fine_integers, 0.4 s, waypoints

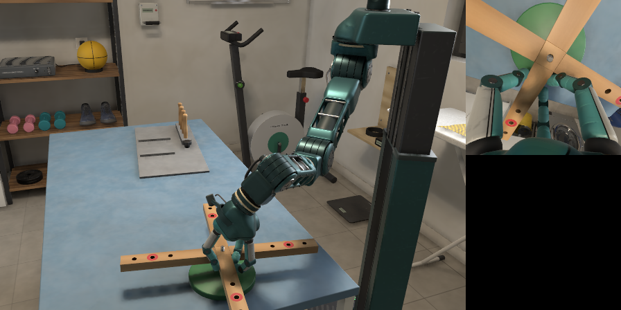R 355 534 75, 7 -5 -100, -94 -33 -5, 26, tips 0 -35 153, 12 7 148, -13 7 147. Base. Camera 253 1299 673, 13 -91 -40, -99 -14 2
35471,53447,7498,25517,-18229,1382,2595,0,-3534,15341,1206,696,14818,-1261,728,14735,0,0,0

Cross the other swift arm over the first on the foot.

35471,53463,7381,25523,-18233,1396,2743,0,-3686,15336,1355,746,14814,-1412,779,14727,-9,0,0
